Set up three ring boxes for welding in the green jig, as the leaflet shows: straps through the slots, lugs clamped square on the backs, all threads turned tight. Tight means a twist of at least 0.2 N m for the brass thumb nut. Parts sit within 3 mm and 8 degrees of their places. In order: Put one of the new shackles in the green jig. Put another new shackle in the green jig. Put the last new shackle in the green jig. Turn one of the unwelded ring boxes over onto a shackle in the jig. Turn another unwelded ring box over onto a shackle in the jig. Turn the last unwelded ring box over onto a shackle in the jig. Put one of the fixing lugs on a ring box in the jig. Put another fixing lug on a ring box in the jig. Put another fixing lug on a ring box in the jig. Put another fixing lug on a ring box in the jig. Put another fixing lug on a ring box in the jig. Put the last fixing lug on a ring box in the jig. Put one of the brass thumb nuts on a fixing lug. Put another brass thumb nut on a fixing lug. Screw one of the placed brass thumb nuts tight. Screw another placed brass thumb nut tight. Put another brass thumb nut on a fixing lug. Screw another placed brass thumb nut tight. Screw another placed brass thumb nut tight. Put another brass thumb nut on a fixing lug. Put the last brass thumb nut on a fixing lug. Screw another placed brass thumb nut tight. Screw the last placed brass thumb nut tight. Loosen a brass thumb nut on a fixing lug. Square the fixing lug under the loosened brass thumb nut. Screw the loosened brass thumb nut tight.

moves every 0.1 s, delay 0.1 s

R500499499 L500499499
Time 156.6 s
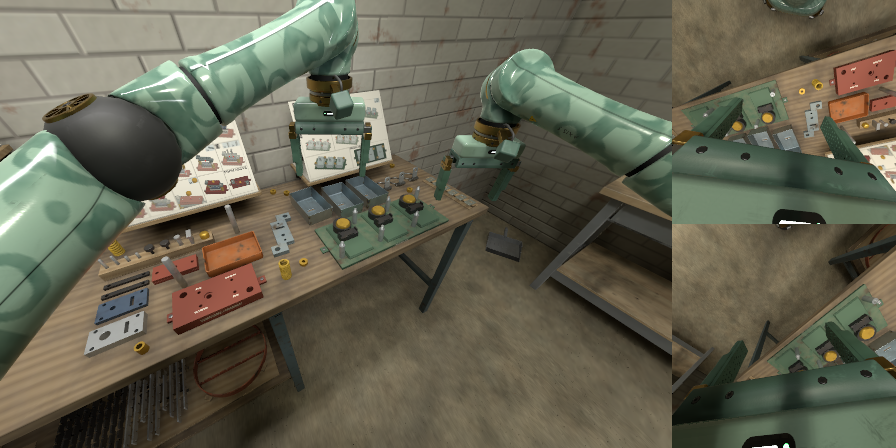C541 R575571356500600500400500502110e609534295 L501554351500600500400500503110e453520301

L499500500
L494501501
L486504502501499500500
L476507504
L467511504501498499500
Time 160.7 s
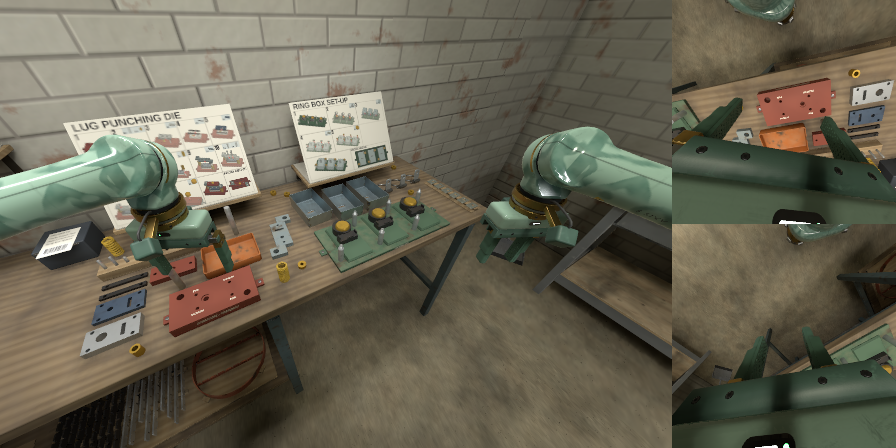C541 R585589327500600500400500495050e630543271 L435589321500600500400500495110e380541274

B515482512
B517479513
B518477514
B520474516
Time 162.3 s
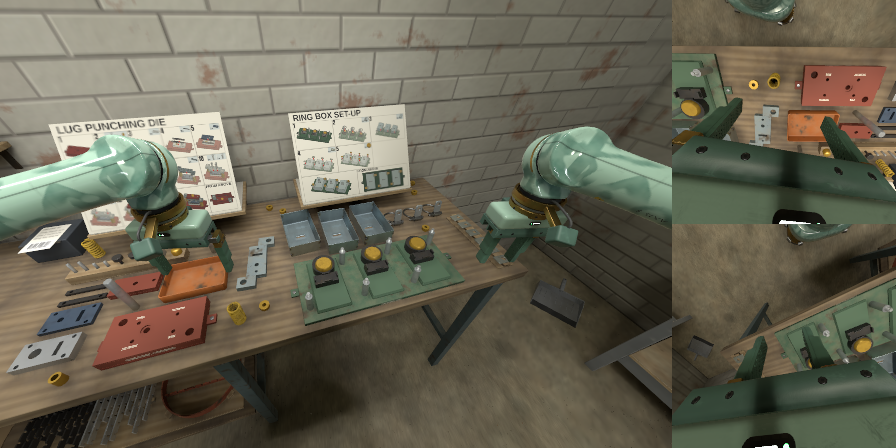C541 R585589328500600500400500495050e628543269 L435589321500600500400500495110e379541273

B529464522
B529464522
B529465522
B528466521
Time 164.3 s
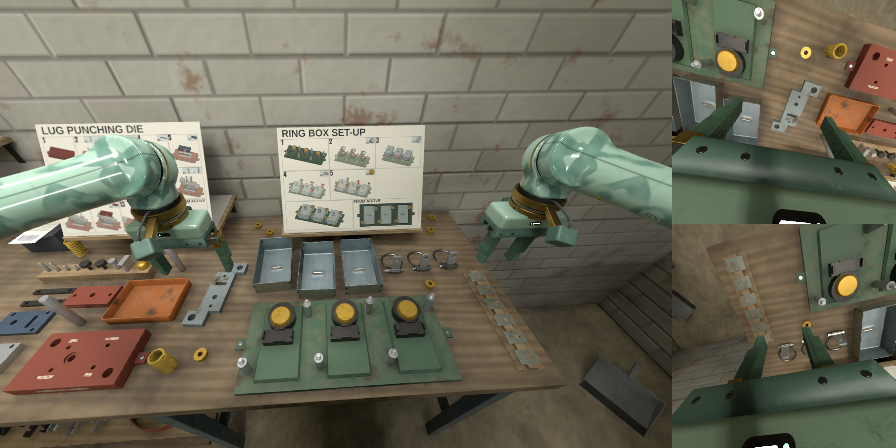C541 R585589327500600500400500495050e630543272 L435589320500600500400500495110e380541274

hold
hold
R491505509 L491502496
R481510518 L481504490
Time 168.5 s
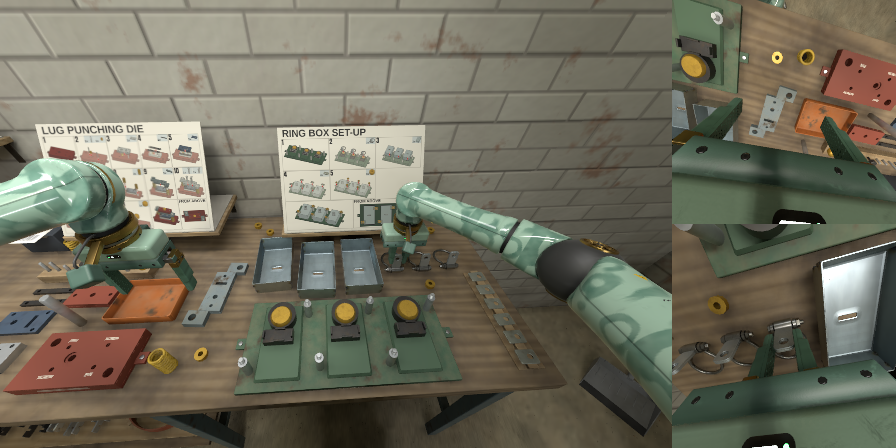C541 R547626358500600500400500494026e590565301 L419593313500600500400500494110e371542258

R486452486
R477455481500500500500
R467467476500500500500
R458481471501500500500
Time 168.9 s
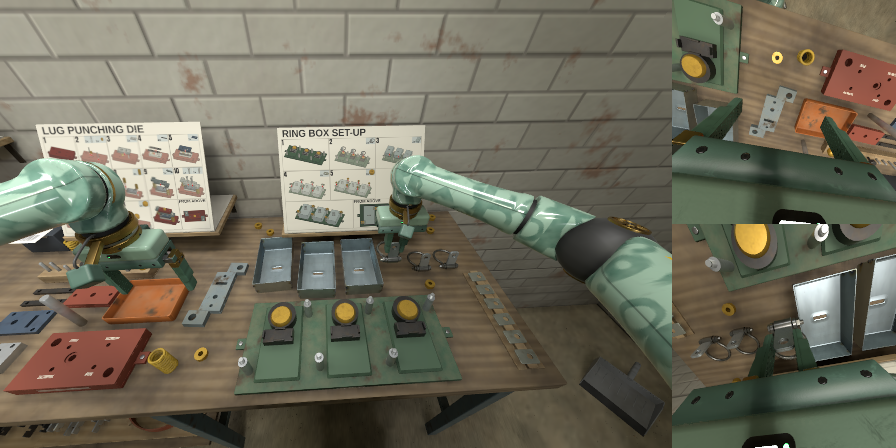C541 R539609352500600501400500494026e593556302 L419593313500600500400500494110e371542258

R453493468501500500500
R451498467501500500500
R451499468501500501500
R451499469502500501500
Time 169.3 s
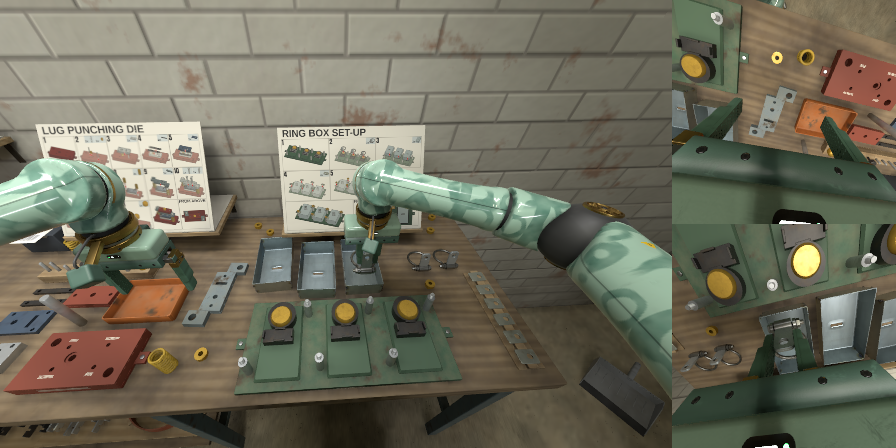C541 R519606339501600503400501494026e585552306 L419593313500600500400500494110e371542258

R451499468
R452498468502500500500e462499506
R452498468e461502503
R452499469502500501500e459499501
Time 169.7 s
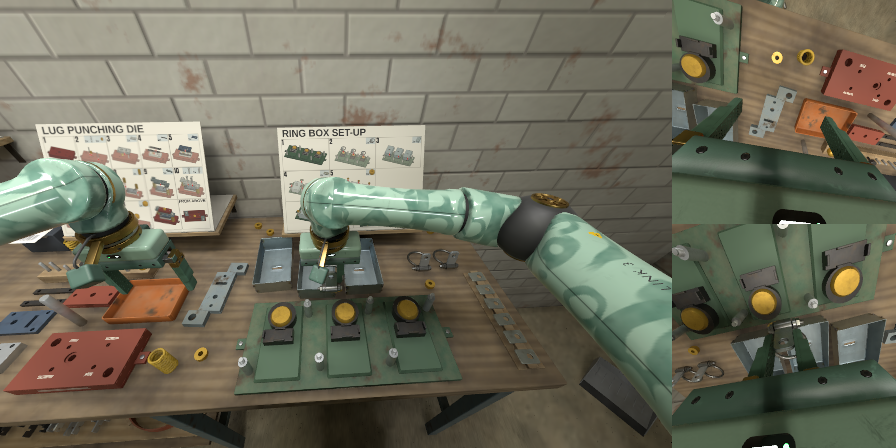C541 R498605325501600506400501495026e571551309 L419593313500600500400500494110e371542259

R452499469502500501500
R453499469
R457500470502500501500
R471504476
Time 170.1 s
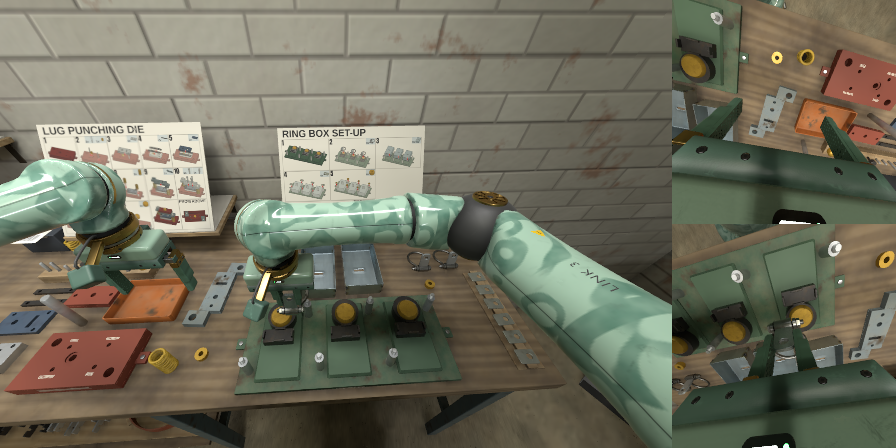C541 R477606312500600508400501495026e551550308 L419594313500600500400500494110e371542259

R486508482
R496506490
hold
hold
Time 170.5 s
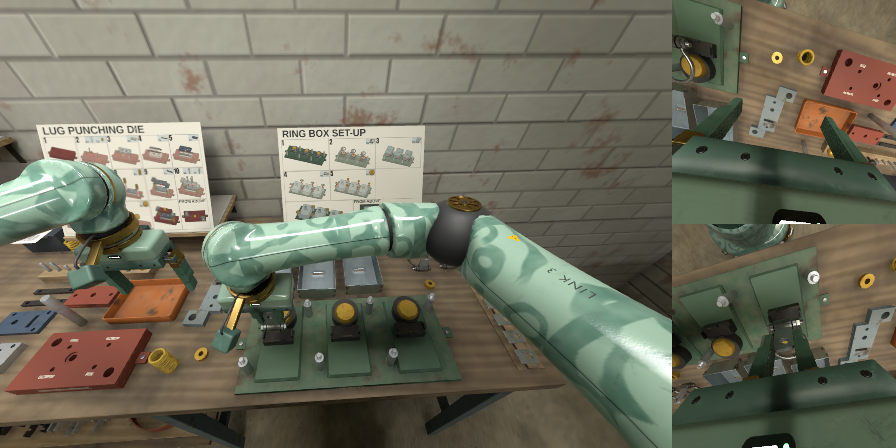C541 R471608306499600509400500495026e543551307 L419594313500600500400500494110e371542259

hold
R501507503501500500500
R502515505
R501517504501500500500e501516498
R501515503
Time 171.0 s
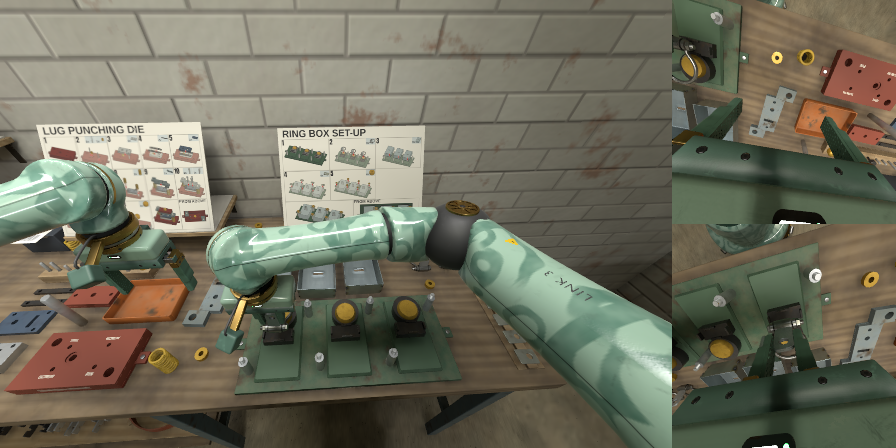C541 R471612307500600510400500495026e543553306 L419594313500600500400500494110e371542259

R500512502
R500510501
R500509499
R501508499
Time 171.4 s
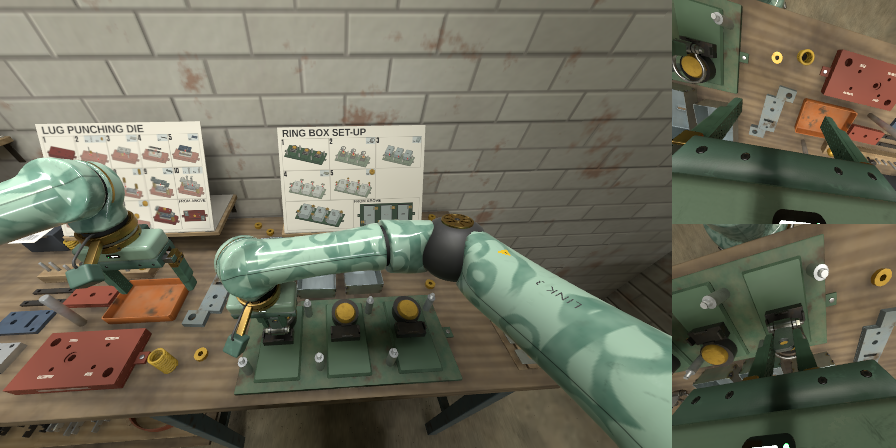C541 R471617308500599511400500495026e543558305 L419593313500600500400500494110e371542258

R501505500
hold
R500499499
hold
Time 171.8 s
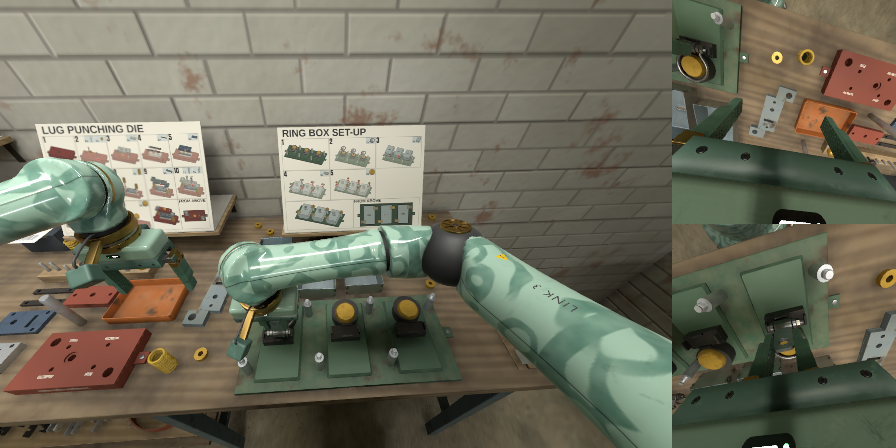C541 R472620308500599511400500495026e544559305 L419593313500600500400500494110e371542258

hold
hold
R500499500501500500520
hold
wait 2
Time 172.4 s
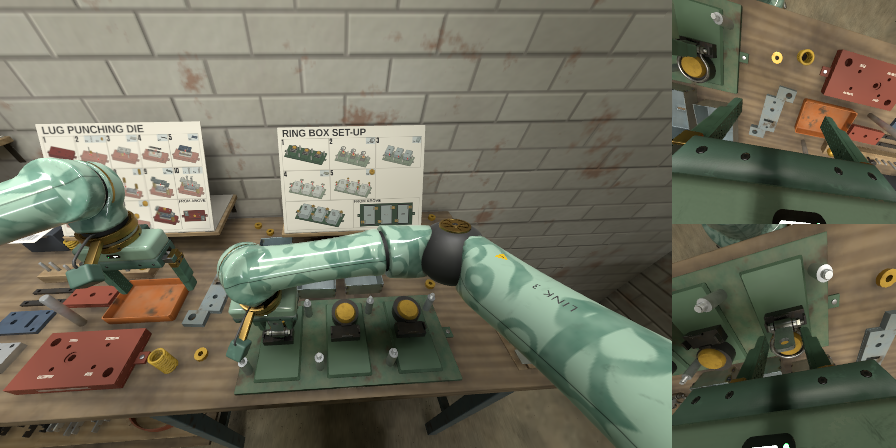C541 R471620308500599511400500495046e543559305 L419593313500600500400500494110e371542258

R501494499
R501482499
R506474504499500500504
R516472511
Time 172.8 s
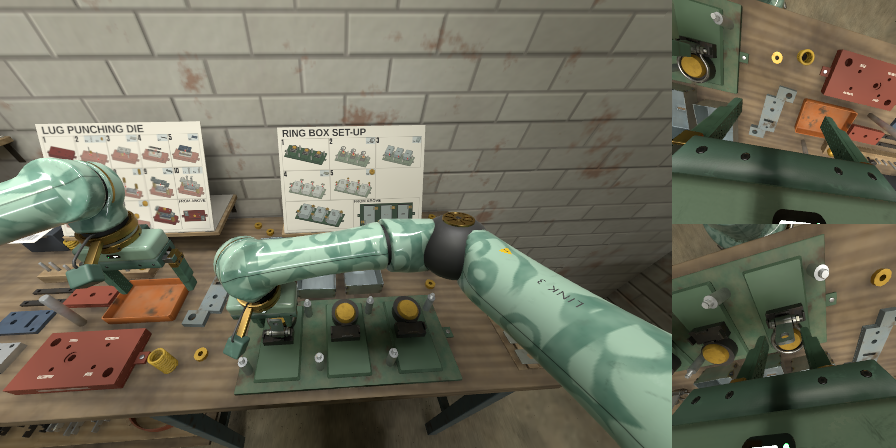C541 R472615308499599511400500495050e544557306 L419593313500600500400500494110e371542258

R529479518
R539491525499500499500e538497506
R545499529498500499500e542505503
R546502530
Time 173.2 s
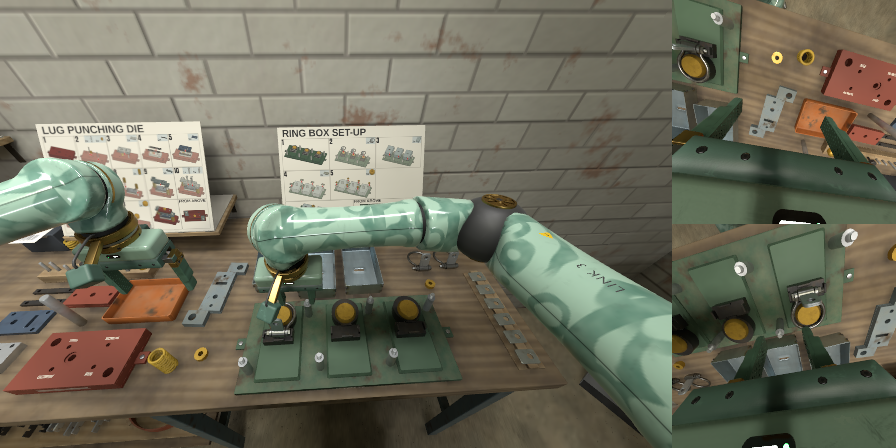C541 R485608317500600510400500495050e555551309 L419593313500600500400500494110e371542258

R547502530498500500500
R546501530
R546501530499500499500
R545501530499500499500
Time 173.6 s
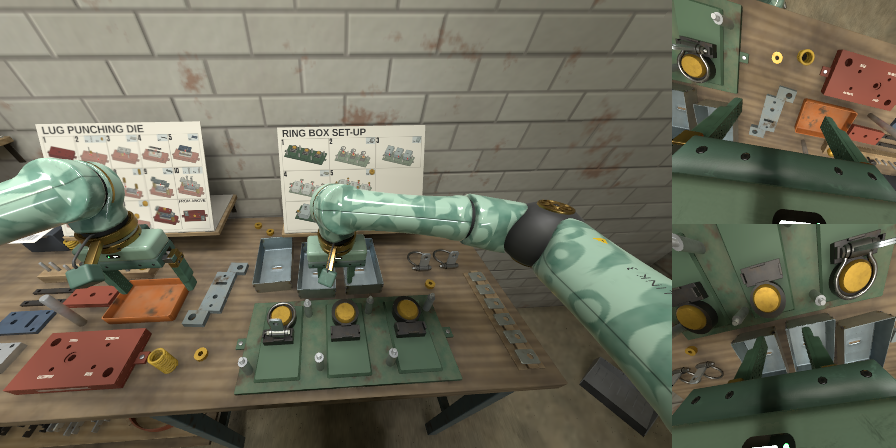C541 R506609330499600507400500495050e574553308 L419593313500600500400500494110e371542258

R545501530498500499500
R546501530e526505491
R546501529499500500500
R546502529499500500500
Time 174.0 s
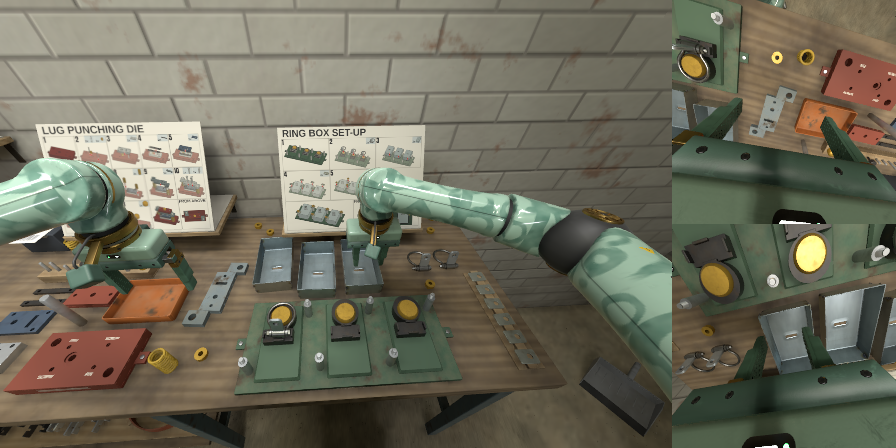C541 R526609343500600505400500494050e587554305 L419593313500600500400500494110e371542258

R545501530499500500500
R546501530499500499500
R547501530499500499500
R546501530499500500500
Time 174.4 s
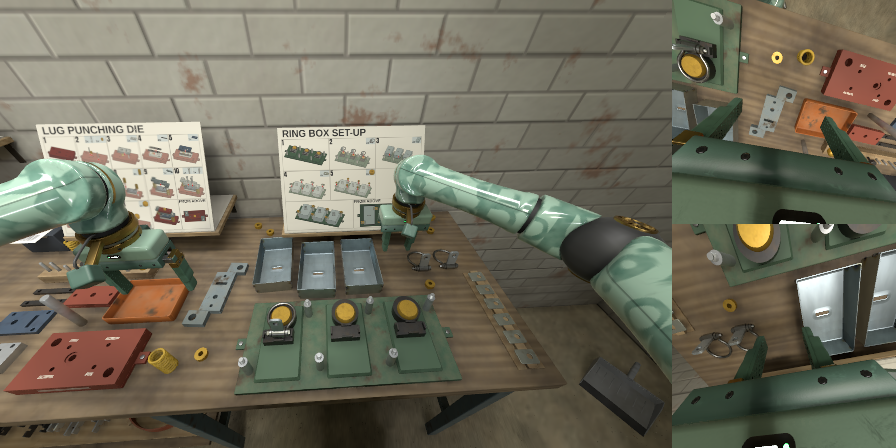C541 R546610356500600502400500494050e594555302 L419594313500600500400500494110e371542258

R545502530499500500500
R544503529
R533507522500500499500
R518514512
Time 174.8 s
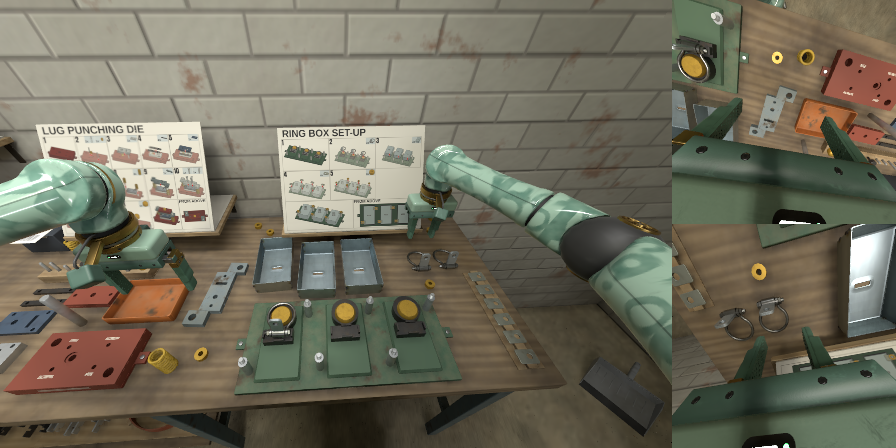C541 R565612369499600500400499494050e594555302 L419594313500600500400500494110e371542258

R507514505
R502507502
hold
hold
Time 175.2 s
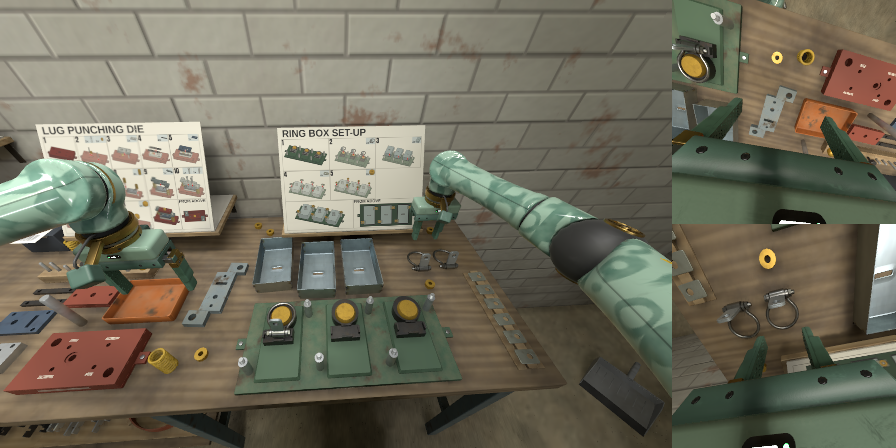C541 R568616371500600500400500494050e591557302 L419594313500600500400500494110e371542258

hold
hold
R501504491
R503509481
R504513477
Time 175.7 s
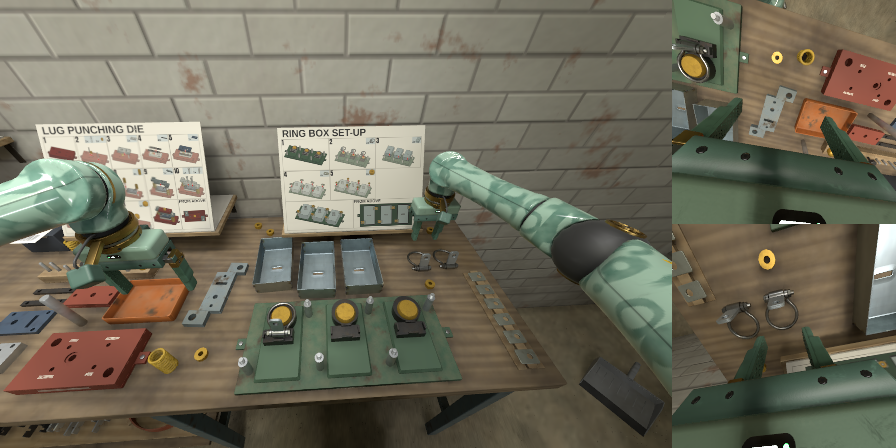C541 R568617370500600501400500494050e593557302 L419594313500600500400500494110e371542258

R504515479
R502517487
R501519494
R500518499
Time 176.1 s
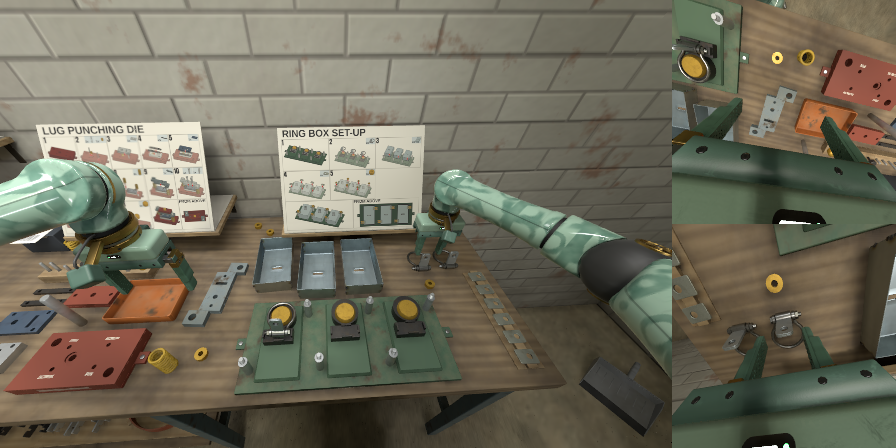C541 R570624362500600501400500494050e601561297 L419594313500600500400500494110e371542259

R500515500
R500508500
hold
hold
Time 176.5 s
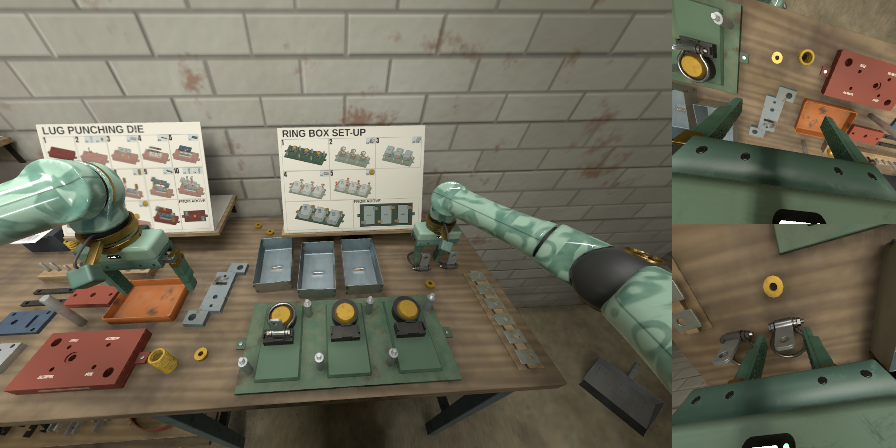C541 R570630361500600500400500494050e599564296 L419594313500600500400500494110e371542258

R500500499500500500460
R500500499500500500460
R500499499500500500465
R500499500
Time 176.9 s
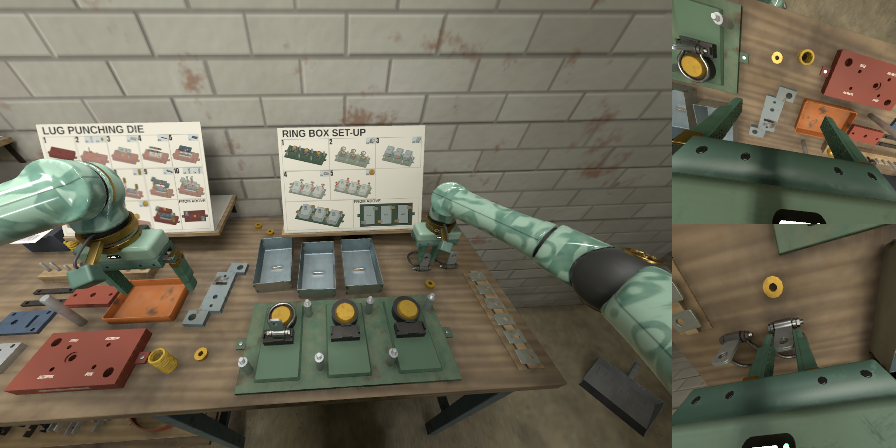C541 R570630361500600500400500494026e599564296 L419594313500600500400500494110e371542259

hold
hold
R495490495
R489479491
R483468487
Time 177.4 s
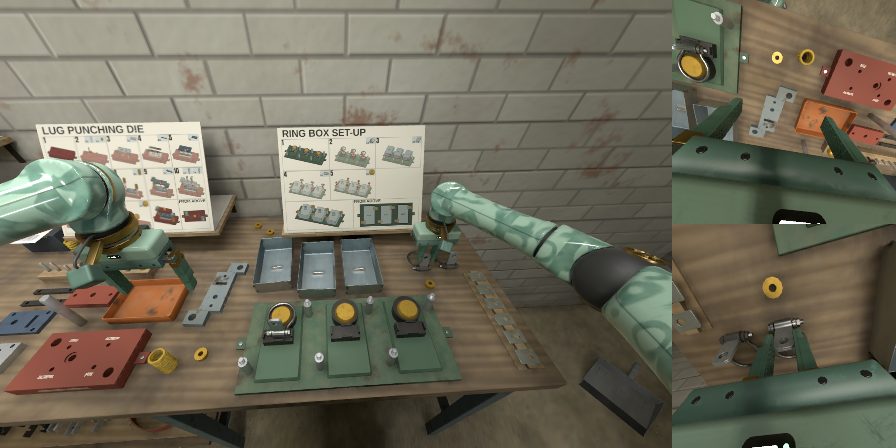C541 R569629361500600500400500494026e600564296 L419594313500600500400500494110e371542258

R478460483
R474457480
R472461478
R467473473500500500500
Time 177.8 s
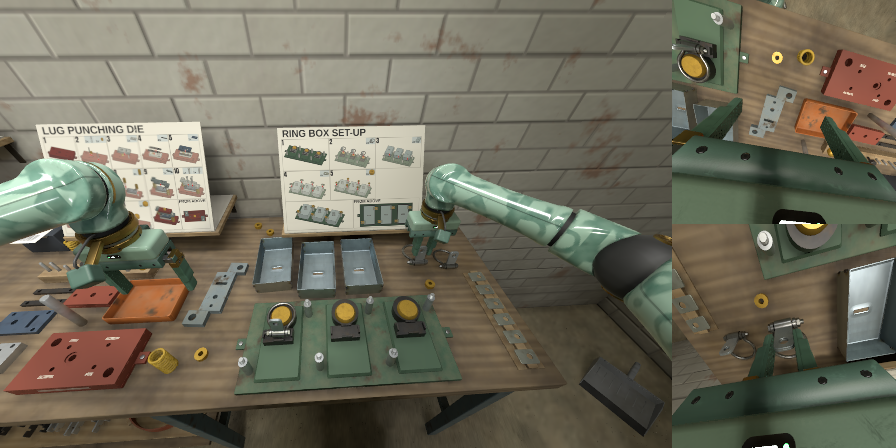C541 R560613354500600501400500494026e603557296 L419594313500600500400500494110e371542258

R462484468501500500500
R459493465502500501500
R459497464502500501500
R460499464502500500500
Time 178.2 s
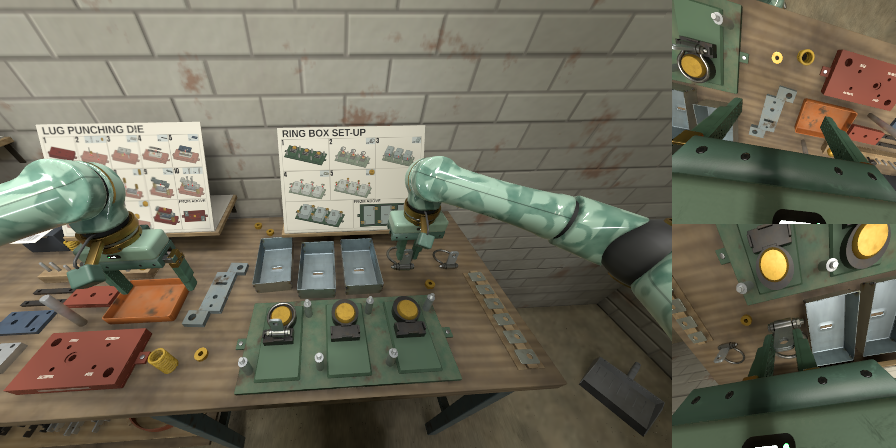C541 R544606342500600503400501494026e603553298 L419594313500600500400500494110e371542259

R459500463502500500500
R459500464502500501500
R459499464502500501500
R461500465502500500500
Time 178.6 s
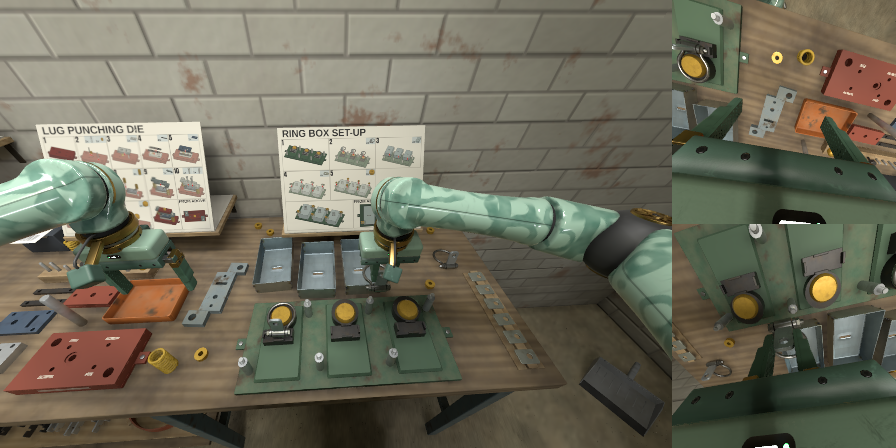C541 R526606326500600507400501494026e595551302 L419594313500600500400500494110e371542259

R465502467502500500500e471502510
R473504473e476504507
R482505482
R491503491
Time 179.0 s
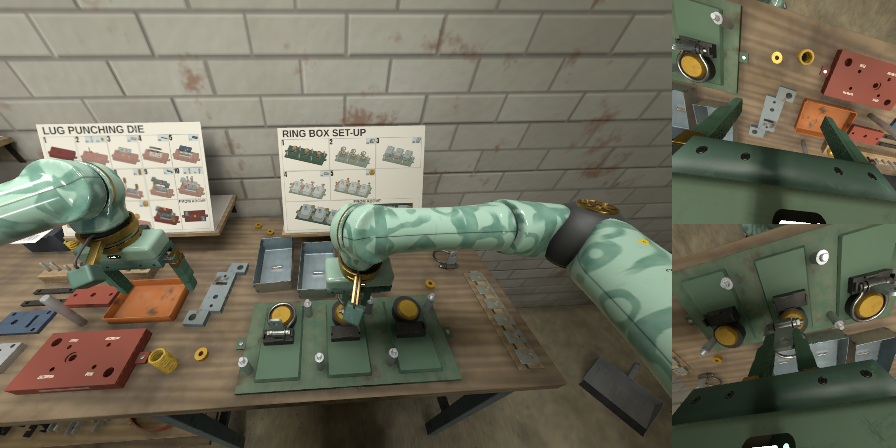C541 R512607313501600510400501495026e584551306 L419594313500600500400500494110e371542259

R498501497
hold
hold
R500507499501500500500
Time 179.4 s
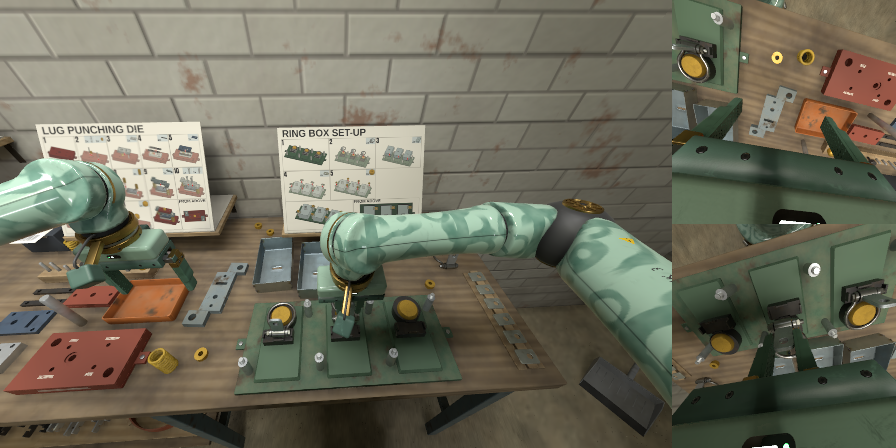C541 R509608310500600510400501494026e581552307 L419593313500600500400500494110e371542259

R500515498502500501500
R500517498
R501515499
R501512499
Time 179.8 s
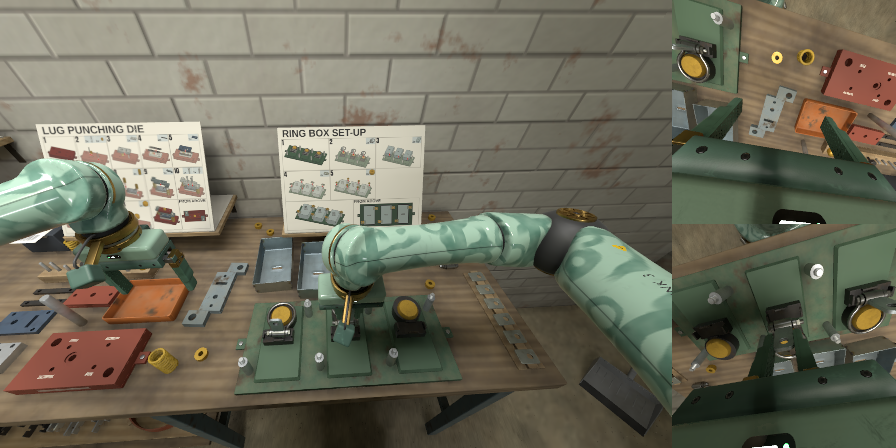C541 R509613310499599511400500494026e582556306 L419594313500600500400500494110e371542258

R500510499
R500509499
R500508499501500500500
R500505500
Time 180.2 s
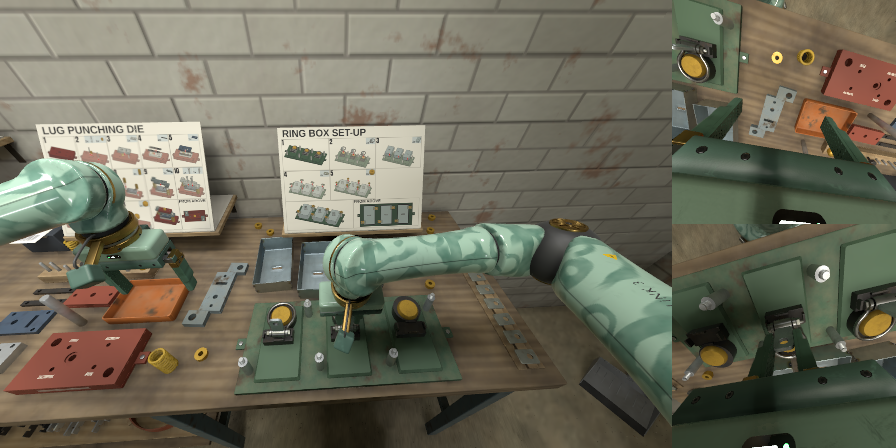C541 R509618310499599511400500494026e582559305 L419594313500600500400500494110e371542258

hold
hold
hold
R500499499500500500520
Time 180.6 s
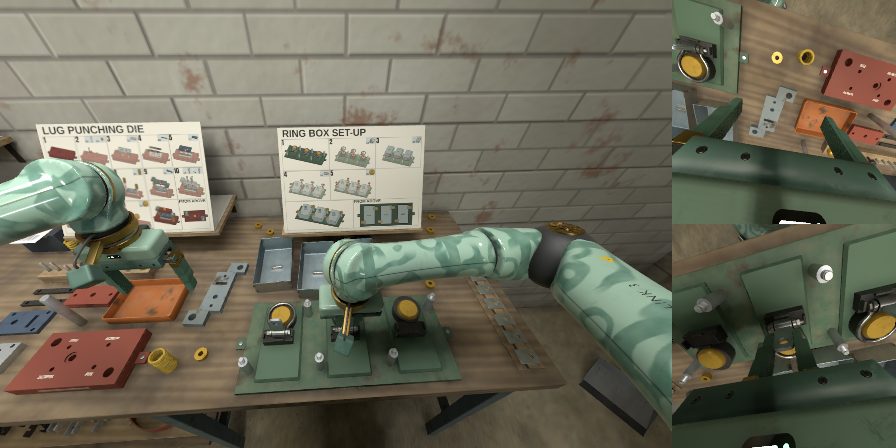C541 R509620310499599512400500494026e581561305 L419594313500600500400500494110e371542258

hold
hold
hold
R501493500
R501482500
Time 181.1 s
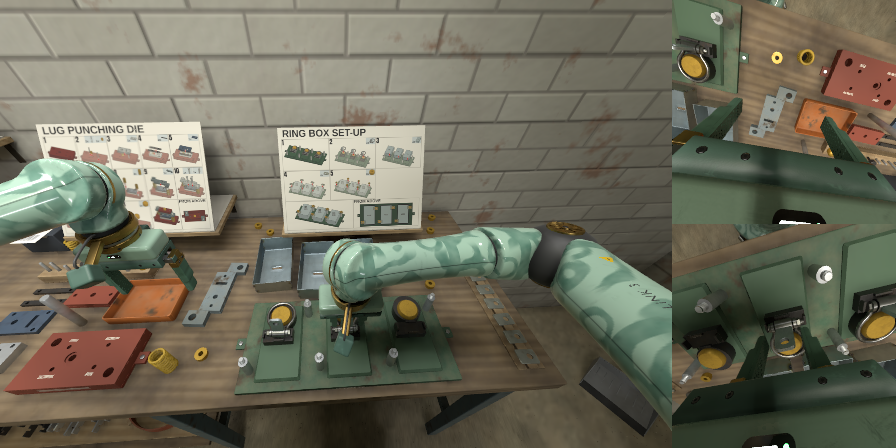C541 R509620310499599512400500494046e581560305 L419594313500600500400500494110e371542259

R506475504500500500504e506484502
R516473512499500500500e516484499
R527480521e526488495
R536492529498500500500e531496490
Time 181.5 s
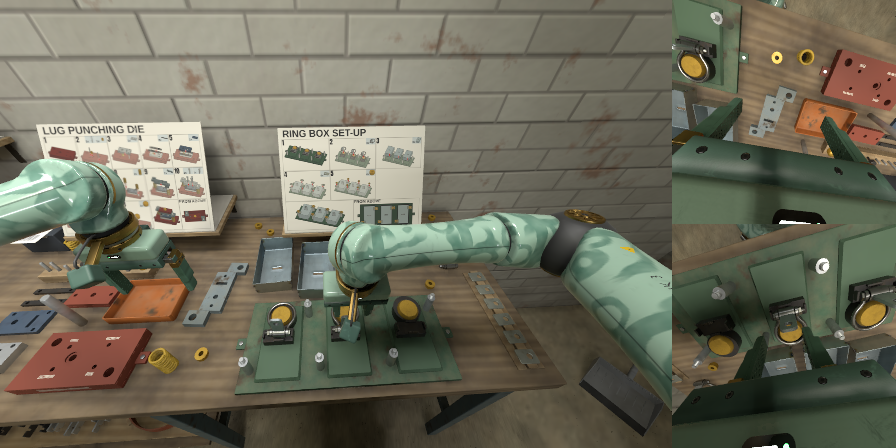C541 R513610312499599512400500494050e585554305 L419594313500600500400500494110e371542259

R541500533e532502486
R543502533498500499500e530503485
R543502533498500499500
R543501534
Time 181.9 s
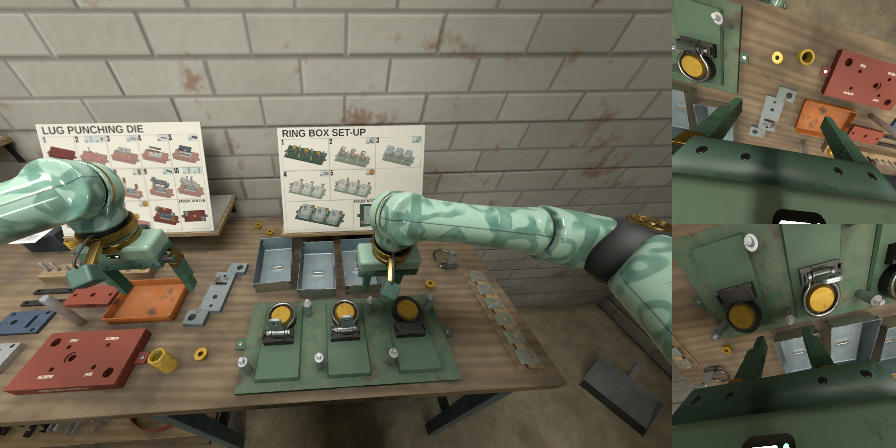C541 R529609326499600509400500494050e599554300 L419593313500600500400500494110e371542258

R543501534499500500500
R542502533498500500500
R542502533
R542501533499501499500
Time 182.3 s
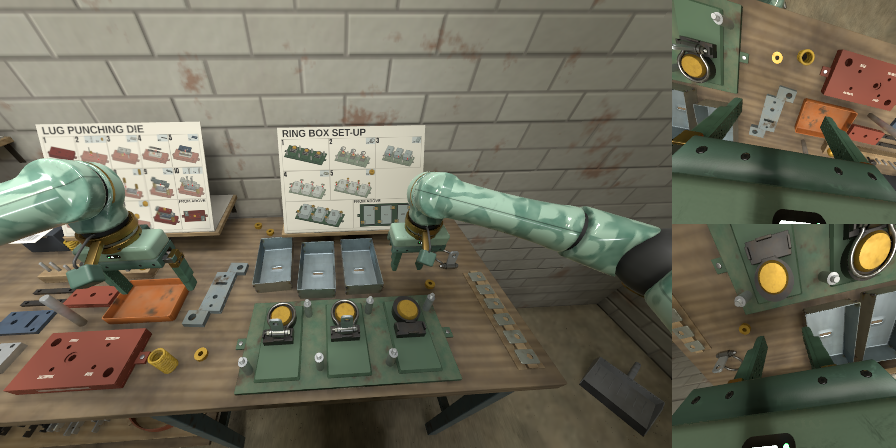C541 R548609340499600505400499494050e607554295 L419593313500600500400500494110e371542258

R542501533499501499500
R542501534499500499500
R542501534499500499500
R542501534499500499500
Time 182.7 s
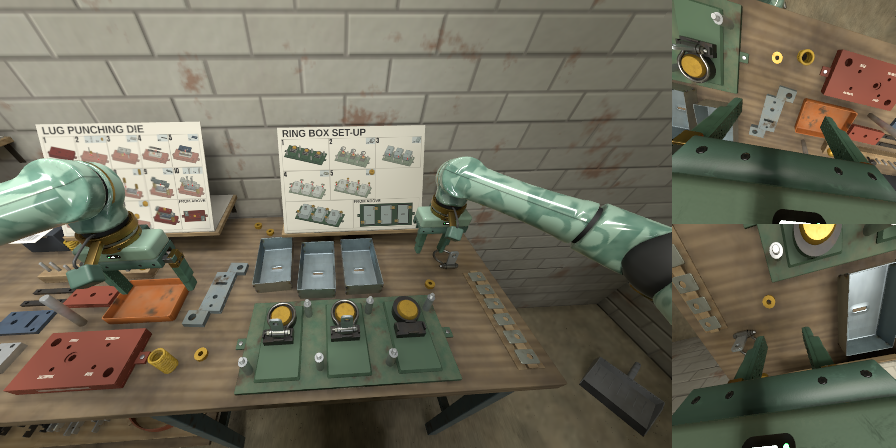C541 R567610355499600503400500494050e608554294 L419593313500600500400500494110e371542258

R541502533499500500500
R540504533
R531508526500500499500
R517514514
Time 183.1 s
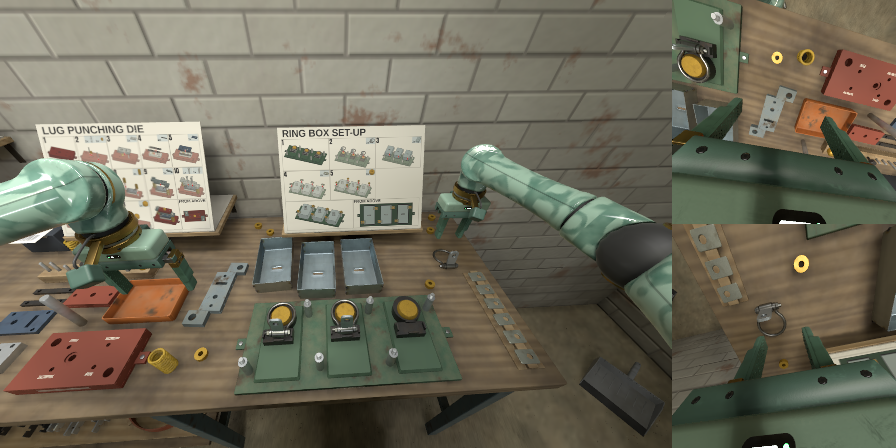C541 R585612369499600500400499494050e601554298 L419593313500600500400500494110e371542259

R506514506
R501507502
hold
hold
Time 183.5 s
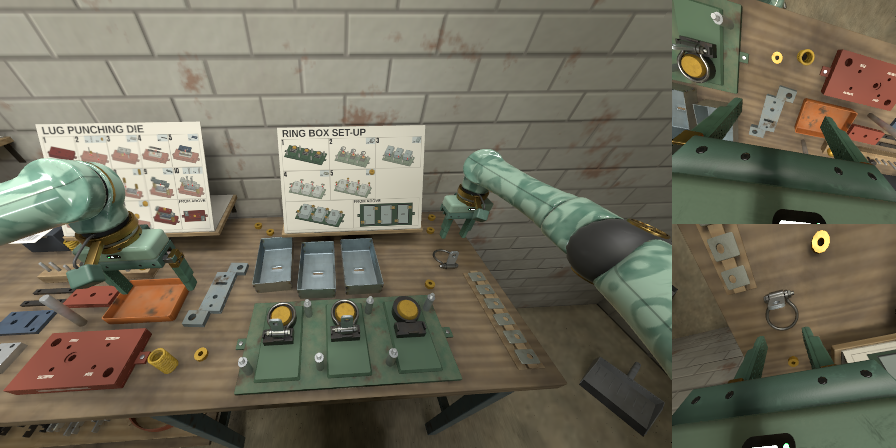C541 R590616373499600500400499494050e596555301 L419593313500600500400500494110e371542258

hold
hold
R499500500
hold
hold
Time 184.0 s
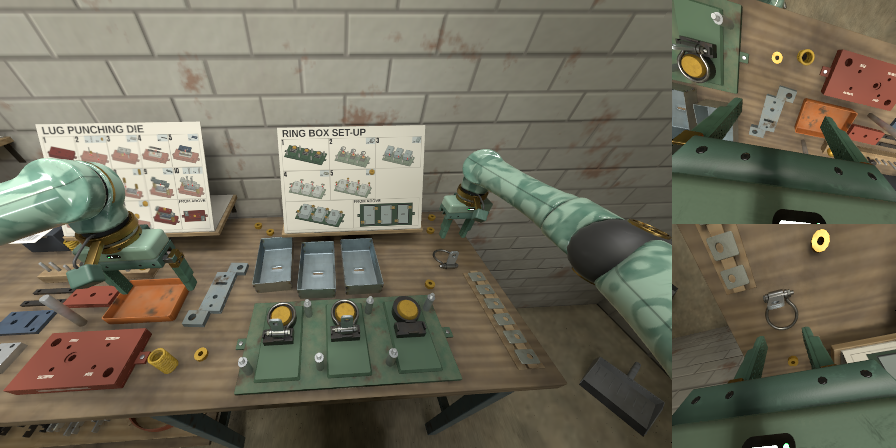C541 R589616373500600500400500494050e596555301 L419593313500600500400500494110e371542259

hold
R501504491
R503509482500501500500
R504514478500502500500
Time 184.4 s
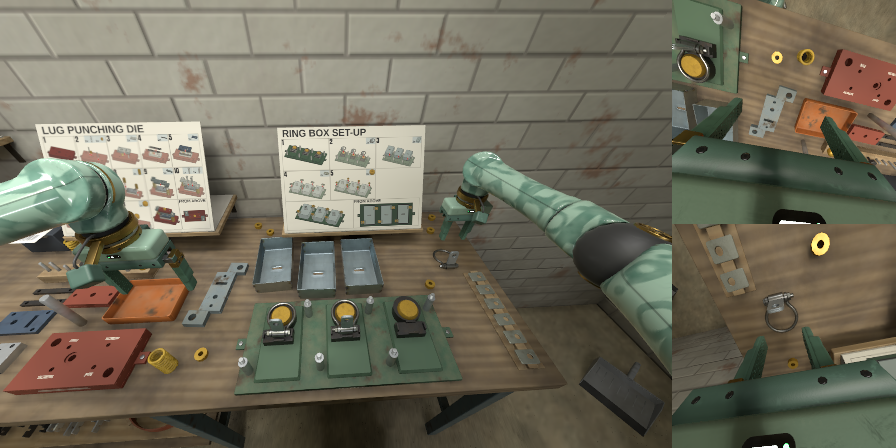C541 R590618370500600500400500495050e598556300 L419594313500600500400500494110e371542258

R503515479
R502517486
R500518494
R499517499
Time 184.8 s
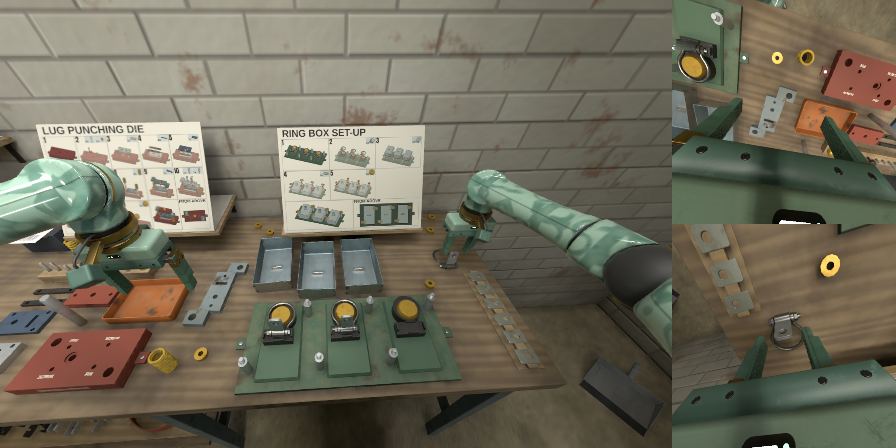C541 R591625364500600500400500496050e606560294 L419593313500600500400500494110e371542259

R500515500
R500509499
hold
hold
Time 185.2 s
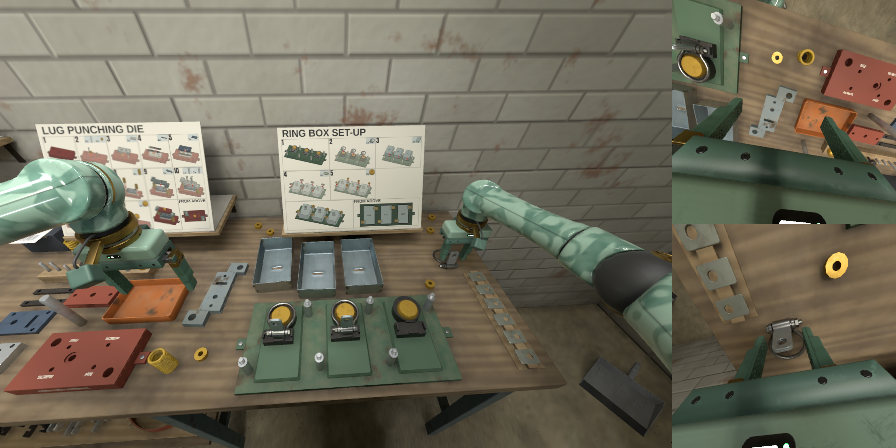C541 R590630363500600500400500496050e605563294 L419593313500600500400500494110e371542258

R501499500500501500460
R501499500500501500460
R500499500500500500460
R499500500500499500490
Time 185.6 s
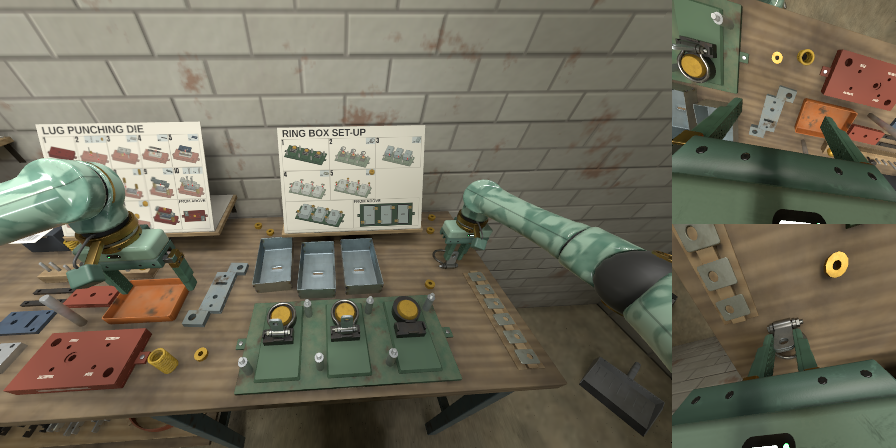C541 R591630363500600500400500497026e605563294 L419593313500600500400500494110e371542258

R499500500500500500490
R500500499500500500490
hold
hold
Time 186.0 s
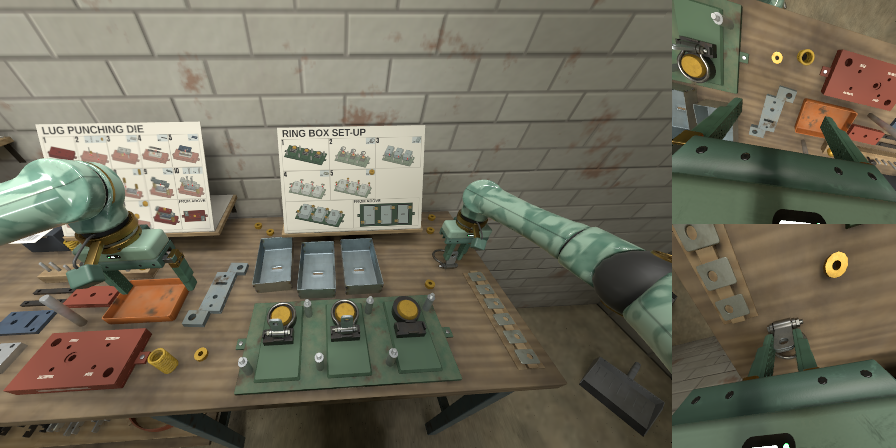C541 R591630363500600500400500496026e605563294 L419593313500600500400500494110e371542258

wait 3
R496489496
R492476491
R488463486
R485454483
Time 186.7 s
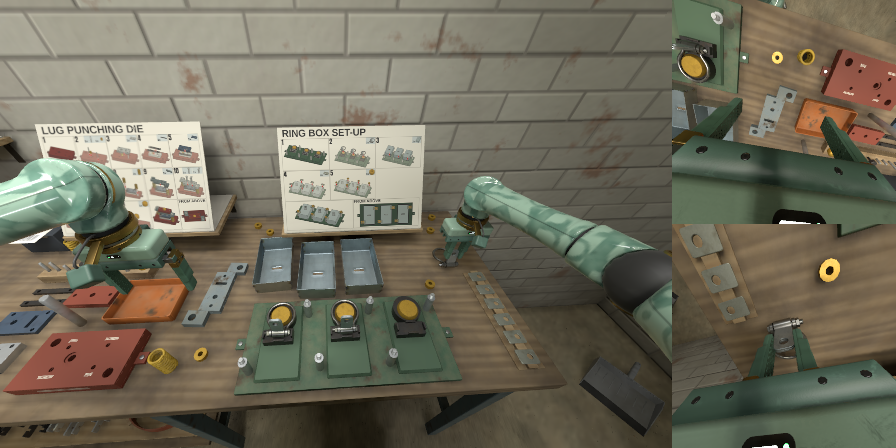C541 R589626362500600500400500496026e607561292 L419593313500600500400500494110e371542258

R484449482
R483449481
R482449480
R481452478
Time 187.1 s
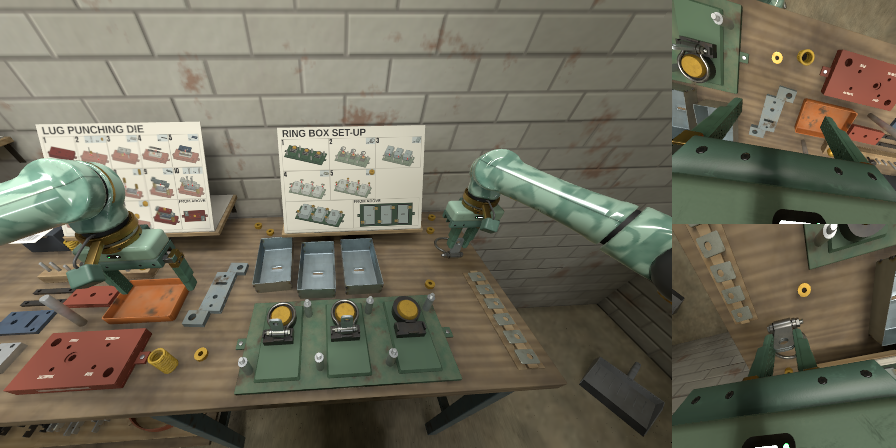C541 R582606354500600501400500496026e614552289 L419593313500600500400500494110e371542258

R476467472500500500500
R469485465502500500500
R467503461503499501500
R466514460503499501500
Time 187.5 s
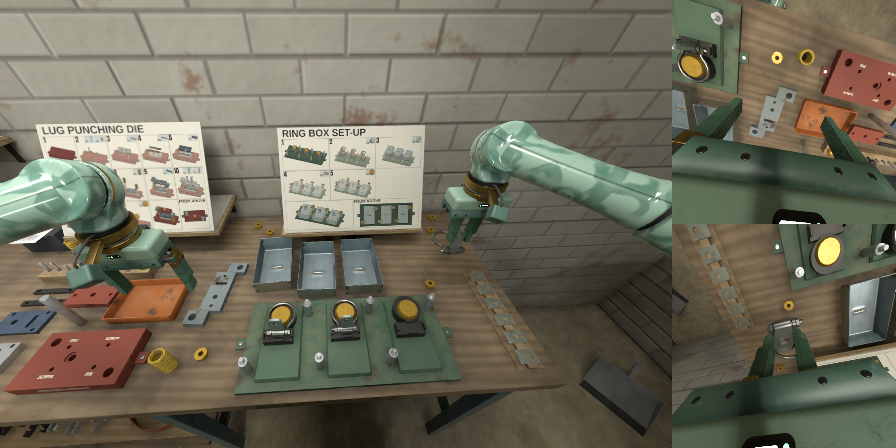C541 R572592343501600503400501496026e618545287 L419593313500600500400500494110e371542258

R466520460503499501500
R466521461503499501500
R468521461502499501500
R471521462502499501500
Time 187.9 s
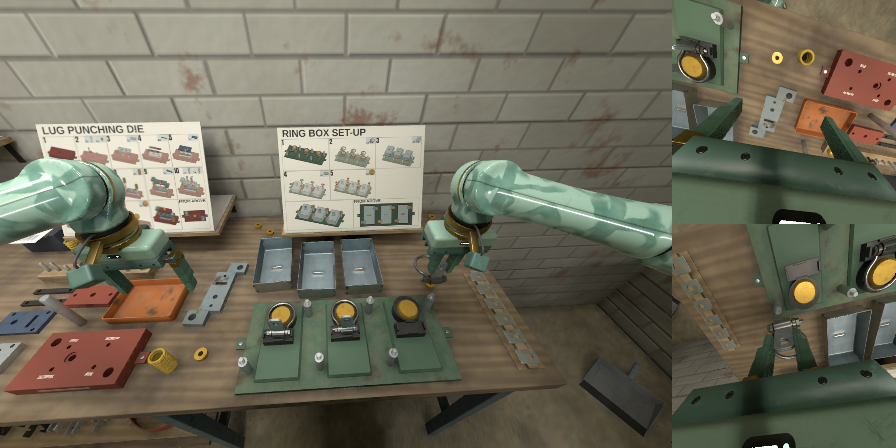C541 R557600326500600508400501495026e619549285 L419593313500600500400500494110e371542258

R478518469
R486512479
R494506489
R498501496
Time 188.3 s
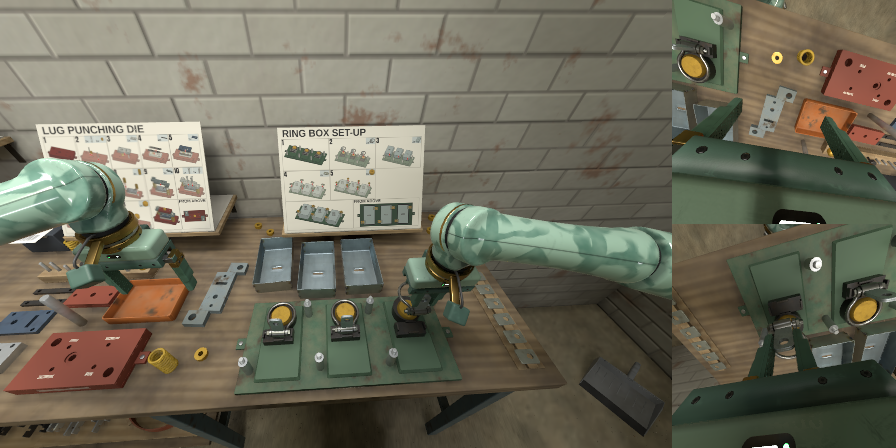C541 R548608313500599510400500494026e617553287 L419593313500600500400500494110e371542259

hold
hold
R500510499501500500500
R500521498
